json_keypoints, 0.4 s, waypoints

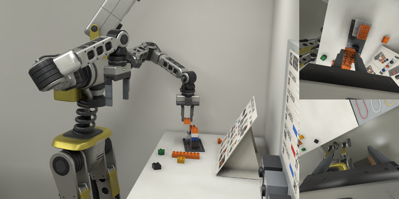R 270 -240 370, 0 0 -100, 0 -100 0, 110. L 296 436 142, -1 0 -100, 92 40 -1, 31. Base. Camera 958 -1530 687, -39 89 -21, 91 41 1
{"right": {"points": [269.6, -240.1, 489.8, 269.6, -175.0, 369.8, 269.6, -305.0, 369.7]}, "left": {"points": [296.5, 435.6, 261.8, 318.8, 446.1, 141.6, 272.4, 425.9, 141.9]}, "base": [0.0, 0.0, 0.000]}

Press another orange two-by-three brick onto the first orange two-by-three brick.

{"right": {"points": [270.0, -239.6, 489.6, 270.1, -174.6, 369.6, 270.0, -304.6, 369.6]}, "left": {"points": [305.7, 500.7, 243.8, 322.9, 509.2, 123.7, 287.0, 492.8, 123.9]}, "base": [0.1, 0.0, 0.000]}
